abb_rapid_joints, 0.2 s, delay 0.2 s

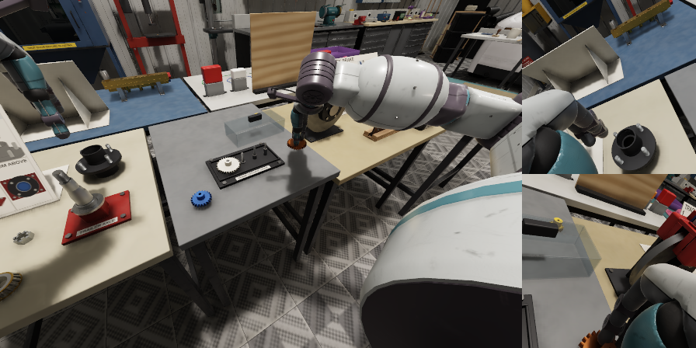R joints -2 83 43 131 52 -98 89, 551 -543 90, 1 0 -100, 54 -84 0, 13, tips 21 40 153, 30 75 155, 6 73 154. L joints 127 27 -68 100 59 -98 65, 798 -5 262, 0 0 -100, -100 0 0, 119, tips 22 14 152, 30 -130 154, 6 -130 154. Torso joints 289. Base. Camera 234 -58 443, 52 -51 -68, -70 -72 0
T_ROB_R: MoveAbsJ [-1.8,82.9,43.2,131.3,51.9,-98.2,88.6], vmax, fine, tool0;
T_ROB_R: g_MoveTo 13.5;
T_ROB_R: Set_thumb [21.2,40.4,153.1];
T_ROB_R: Set_index [30.2,75.2,155.1];
T_ROB_R: Set_middle [6.1,73.3,154.4];
T_ROB_L: MoveAbsJ [126.8,27.2,-68.1,100.4,59.4,-98.4,64.7], vmax, fine, tool0;
T_ROB_L: g_MoveTo 119.0;
T_ROB_L: Set_thumb [21.5,13.6,151.9];
T_ROB_L: Set_index [29.9,-129.6,153.6];
T_ROB_L: Set_middle [5.8,-130.2,154.5];
Set_torso [288.8];
Set_base [0.0,0.0,0.0];

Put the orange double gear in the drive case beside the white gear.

T_ROB_R: MoveAbsJ [-1.3,96.3,40.9,131.0,59.3,-91.8,93.8], vmax, fine, tool0;
T_ROB_R: g_MoveTo 0.5;
T_ROB_R: Set_thumb [23.4,54.0,149.6];
T_ROB_R: Set_index [29.5,65.7,151.7];
T_ROB_R: Set_middle [6.2,69.7,152.8];
Set_base [0.1,0.0,0.0];
